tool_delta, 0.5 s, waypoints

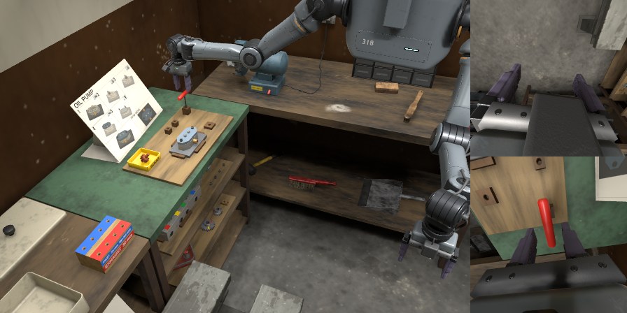R -282 886 1608, 0 100 0, -92 0 40, 45. L 444 882 617, 0 100 0, -85 0 52, 94. Base. Camera 1044, -3 63 78, 100 5 0

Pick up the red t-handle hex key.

R500499536499499500500 L500500500 B500500500
